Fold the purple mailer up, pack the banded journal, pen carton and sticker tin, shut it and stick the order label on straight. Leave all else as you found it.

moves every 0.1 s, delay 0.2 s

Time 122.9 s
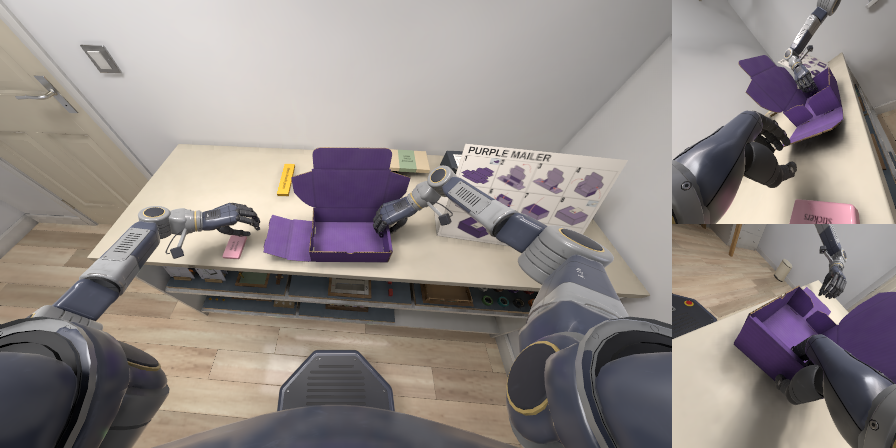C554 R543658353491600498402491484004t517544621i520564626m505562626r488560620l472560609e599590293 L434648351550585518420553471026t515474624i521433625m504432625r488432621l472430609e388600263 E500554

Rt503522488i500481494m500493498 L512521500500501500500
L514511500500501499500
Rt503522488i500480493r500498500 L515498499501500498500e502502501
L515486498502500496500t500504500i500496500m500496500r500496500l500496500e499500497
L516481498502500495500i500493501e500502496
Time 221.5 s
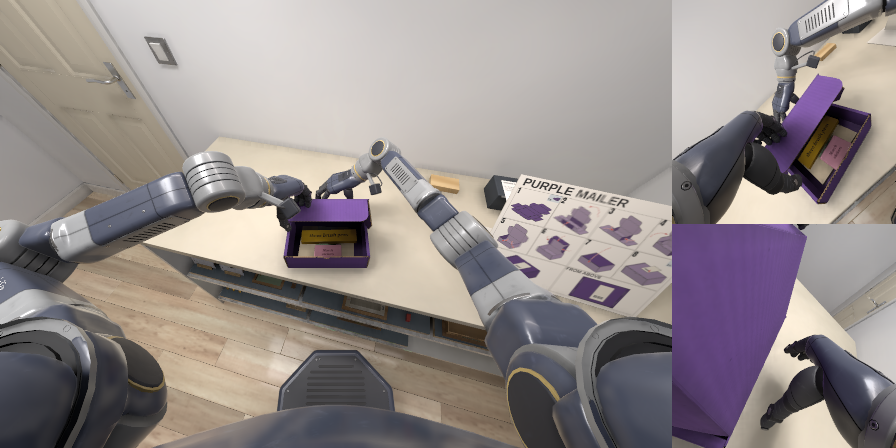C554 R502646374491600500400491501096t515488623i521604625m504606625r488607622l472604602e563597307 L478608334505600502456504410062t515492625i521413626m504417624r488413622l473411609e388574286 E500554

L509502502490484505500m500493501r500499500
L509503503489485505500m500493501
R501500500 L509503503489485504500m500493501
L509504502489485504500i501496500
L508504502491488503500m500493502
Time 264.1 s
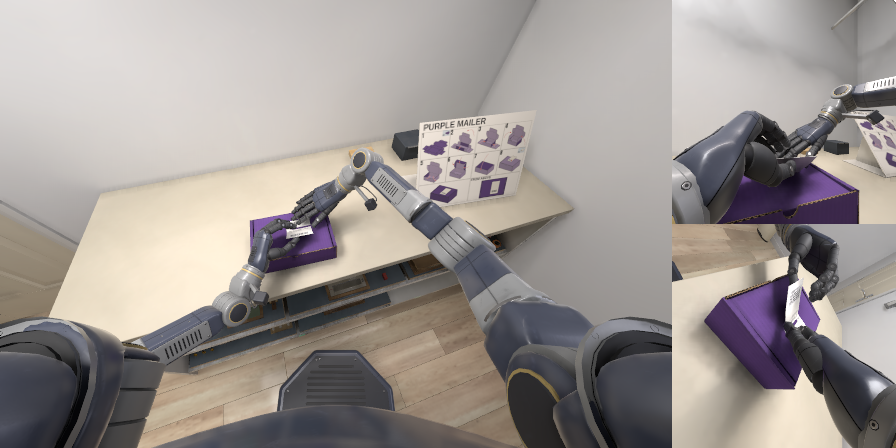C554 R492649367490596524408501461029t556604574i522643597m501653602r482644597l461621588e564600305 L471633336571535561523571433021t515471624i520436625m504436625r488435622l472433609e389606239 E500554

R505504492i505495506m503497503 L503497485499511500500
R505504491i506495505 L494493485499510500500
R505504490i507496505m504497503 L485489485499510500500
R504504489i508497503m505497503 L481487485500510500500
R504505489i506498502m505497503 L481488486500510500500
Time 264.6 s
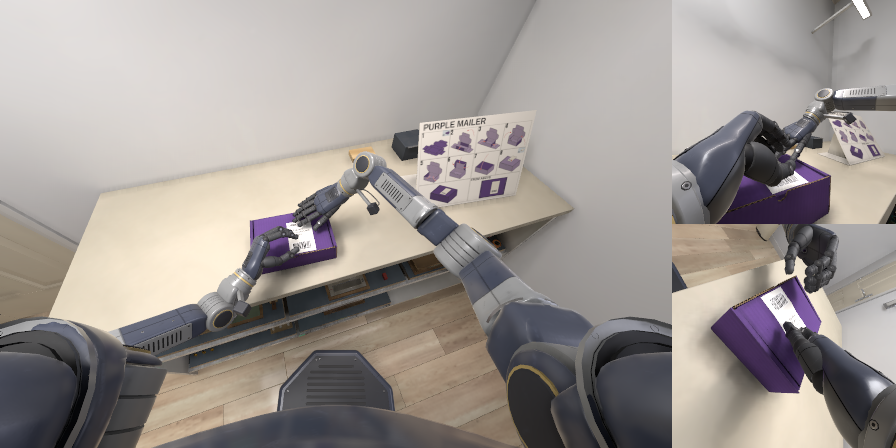C554 R494649364491596525408501462027t556604574i521641599m499651604r482644597l460621588e567602303 L472631327581536546509570429020t514470624i520436625m504436625r488435622l472433609e381594245 E500554

Ri507498502m506498503 L488493492
Ri508498502m507498503 L497498497e499496499
Rm507498502 L501499499e501503498
Ri508498502m508500501 Le500501500
Rm508500500
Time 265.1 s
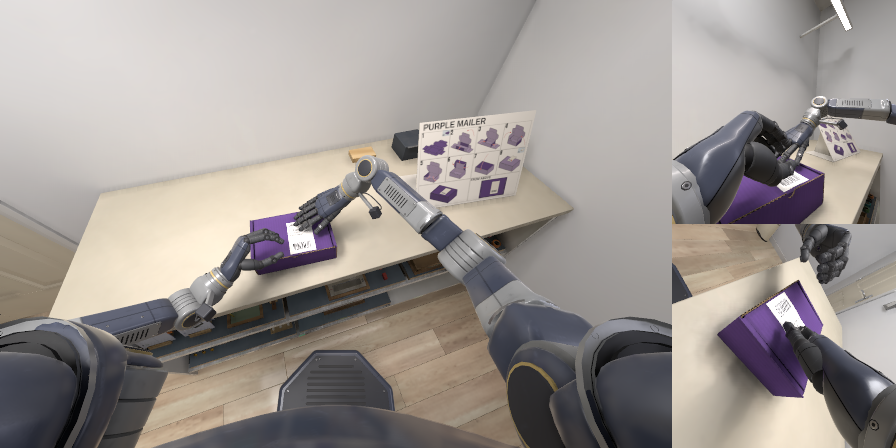C554 R495649361490596525408501462028t556604574i525642598m501652604r482644597l460621588e569604301 L464627321586536535500569428020t514470624i520436625m504436625r488435622l472433609e376580248 E500554

hold
R500505499i505498502
R499506502m503499501
R498506504i503498502m502499500
R498506505
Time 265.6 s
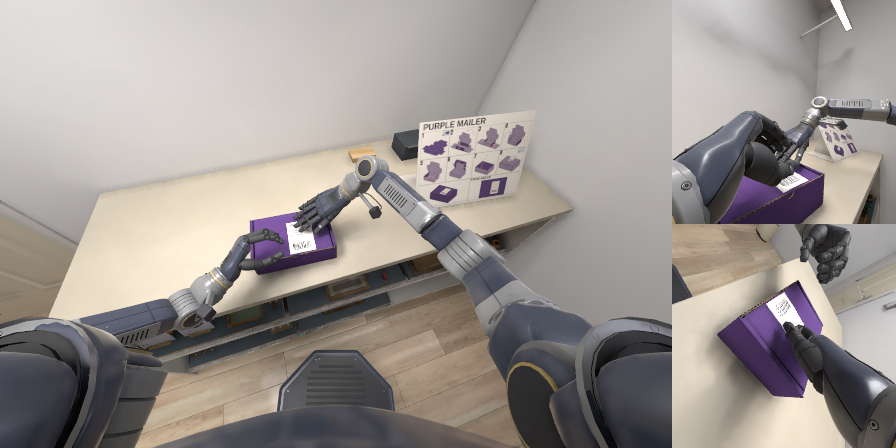C554 R494649361490597524408500462029t556604574i529643597m507653603r482644597l460621588e568604302 L464627322586536535500569428020t514470624i520436625m504436625r488435622l472433609e375580248 E500554

R498506506m500495505l500499501
R498505507i501497503m499498500l500502497
R498505507i499497504
R499505507i499497504m497495503
R499505507i497496505m494497502
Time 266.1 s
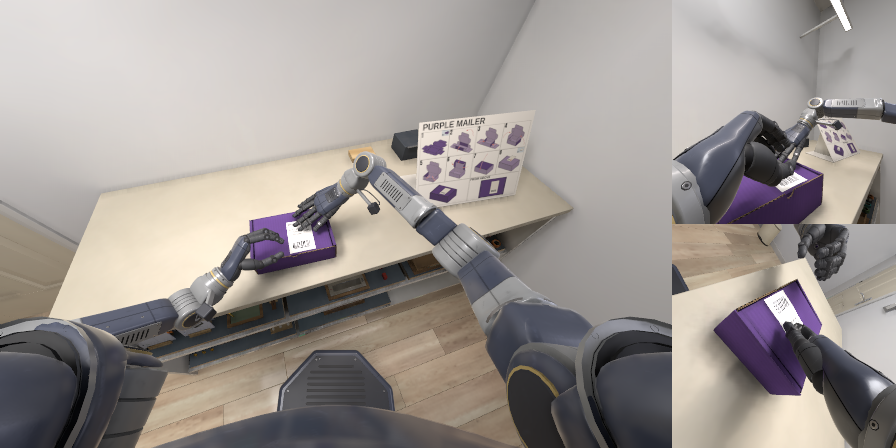C554 R493649364489597524409499460030t556604574i532644596m511654602r482644597l461619590e565602304 L464627322586536535500569428020t514470624i520436625m504436625r488435622l472433609e375580249 E500554

R499504507i496495506m496497503
R499504508i495495506m495497503
R500504508i494495507m495497504
R500504506i494494507
Ri493494507m496497504
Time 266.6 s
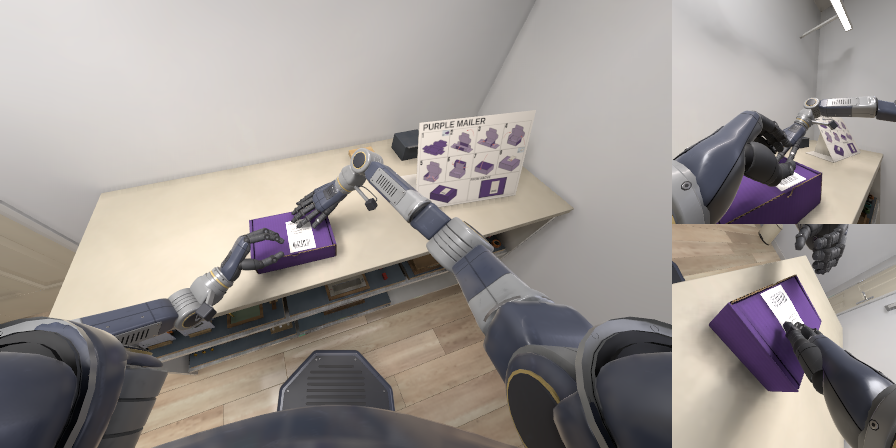C554 R492650368490597524409500459031t556604574i532646594m507654599r482644597l461621588e562599306 L464627322586536535500569428020t514470624i520436625m504436625r488435622l472433609e375580249 E500554

Ri493494507m497497505
Ri495493507m499497504
Ri496492508m501498503
R502504499m501496505 L498499500t501506500i501495500m500495500r500495500l500494500
R504504494i499493508m502497504e509502498 L487493500t501514500i501486500m500486500r500490500l500487500e498488495
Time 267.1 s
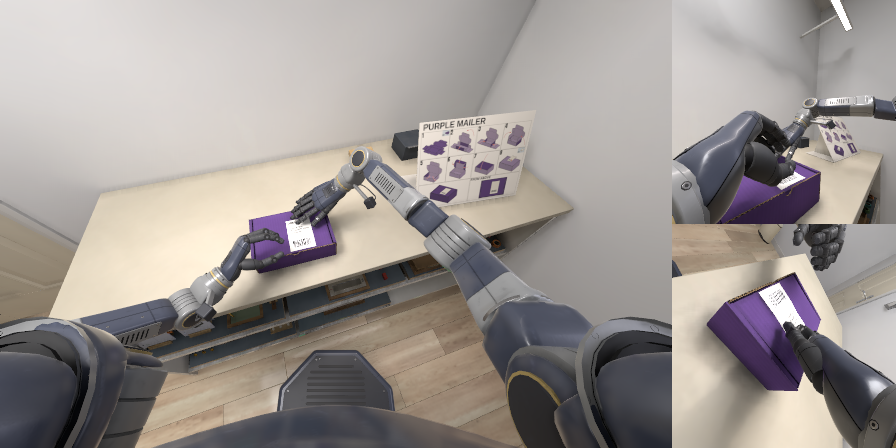C554 R492650369490597524409501459030t556604574i525645595m501654601r482644597l461621588e561599307 L464627322586536535500569428020t514470624i520436625m504436625r488435622l472433609e375580248 E500554

R506503488i500493508m503496505 L475486500t500519500i500481500m500482500r500483500l499481500e495482485
R507503483i500493507m503497503 L470482499m500485500r500486500l500485500e495476486
R508503481501500497500i504494506m504498503 L470482498t500509500i500492500r500490500e496474491
R508504480i506496504m505498502 L470482499
R507504481i507497504m505499502 L470483500
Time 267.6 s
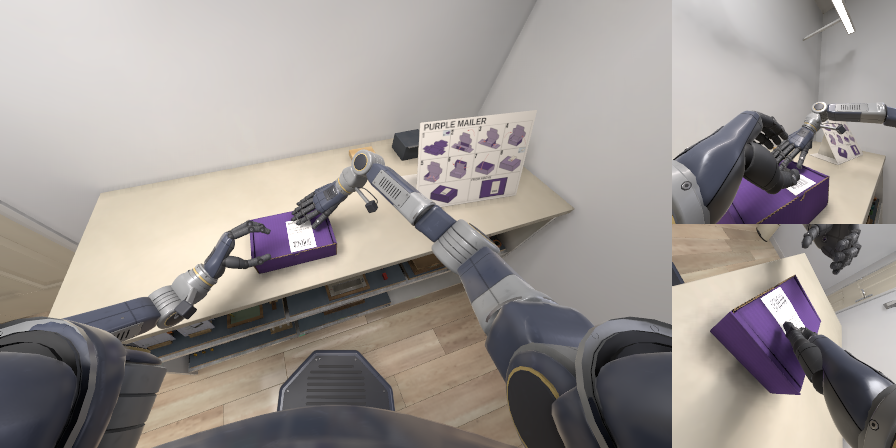C554 R493649365490596525408501461028t556604574i520641599m500652603r482644597l461621588e566601304 L455622322586536535500569428054t515487624i521418625m504419625r488420622l472415610e374572243 E500554

R506504481i508497503m506499501 L469483500
R505505481i508498503l500499501 L469483500
R505505481i509498502m504499501l499502497 L470482499
R506505481i510498502 L473483499
R505504483m503499501 L483490499
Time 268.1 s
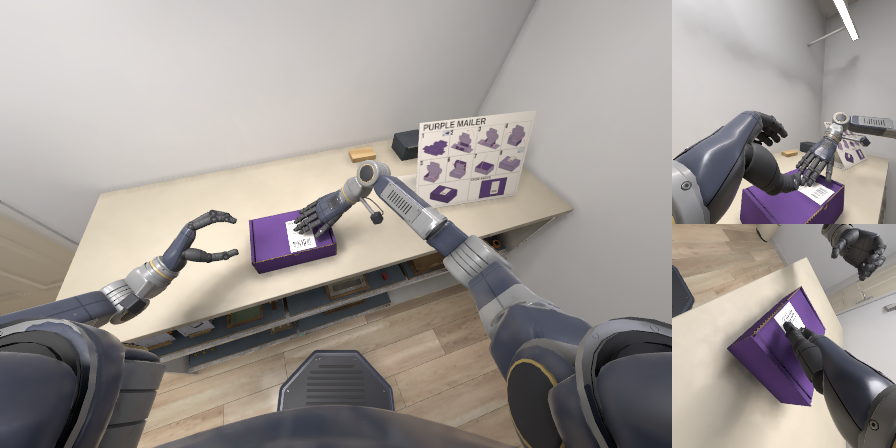C554 R495649356490596525407500462028t556604574i521641599m505652603r482644597l461621588e572606298 L437613322586536535500569428060t515491624i521416625m504416625r488415622l472413609e373558240 E500554

R505504484i507498502
R505504485
R504504486
R503503490
Ri504497503m502498502 L501499499
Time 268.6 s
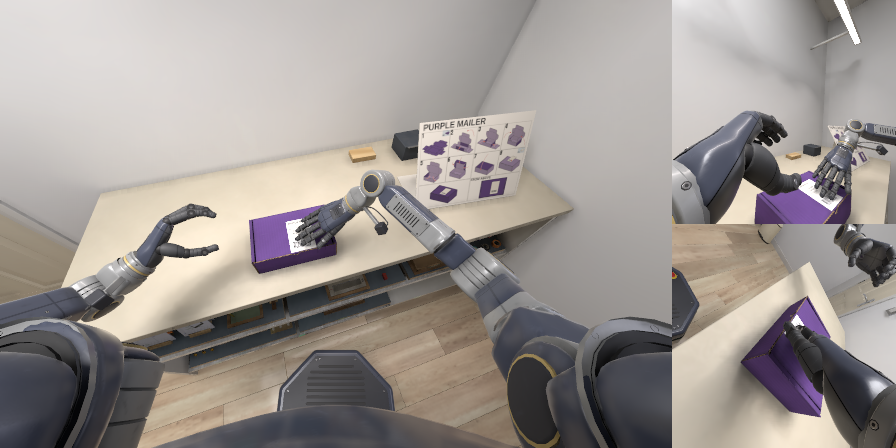C554 R497650348491596525408501462029t556604574i528643597m505653602r482644597l460621588e576610293 L429608322586536535500569428060t515491624i521416625m504416625r488415622l472413609e373553238 E500554

hold
Ri503497502
R502501498m501499502
R503492498
R504480499i502496504
R508472500i499500501m499501499e507487509
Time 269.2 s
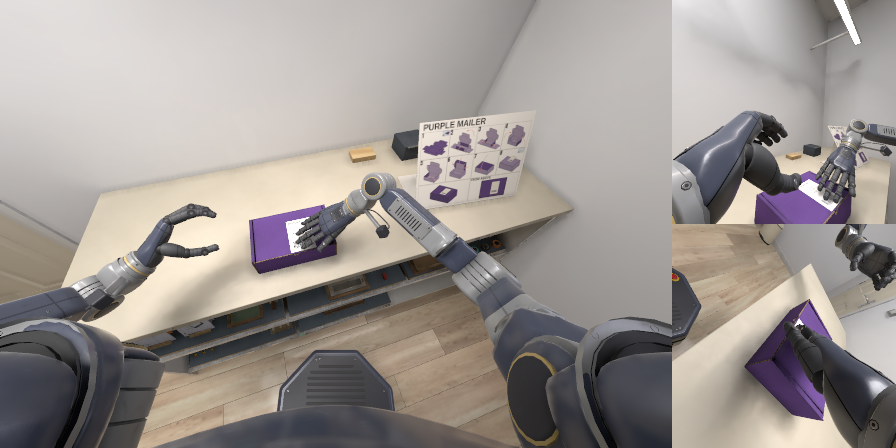C554 R498650346491597524408501462029t556604574i528643597m505653602r482644597l460621588e577611292 L429608322586536535500569428060t515491624i521416625m504416625r488415622l472413609e373553238 E500554

R513471500i497503498m498503497
R522472500i496503497
R529472501l500502497
R533472501i499501499
R534472501
